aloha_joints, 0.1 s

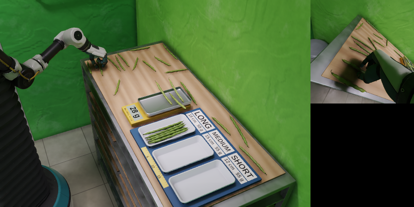R joints 22 -7 79 -31 -73 42, 550 -242 24, 0 0 -100, 77 -63 0, 8, tips 15 30 124, 15 63 125, 7 43 74, -10 40 66, -21 39 60. Torso joints 428. Base. Camera -517 -1202 966, 66 39 -65, 51 -86 0
[0.382, -0.127, 1.382, -0.548, -1.268, 0.736, 0.09, 0.015, 0.030, 0.124, 0.015, 0.063, 0.125, 0.007, 0.043, 0.074, -0.010, 0.040, 0.066, -0.021, 0.039, 0.060, 0.428, 0.000, 0.000, 0.000]

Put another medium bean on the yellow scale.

[0.381, -0.127, 1.380, -0.546, -1.268, 0.736, 0.02, 0.015, 0.034, 0.124, 0.015, 0.059, 0.125, 0.007, 0.043, 0.074, -0.010, 0.040, 0.065, -0.021, 0.039, 0.060, 0.428, 0.000, 0.000, 0.000]
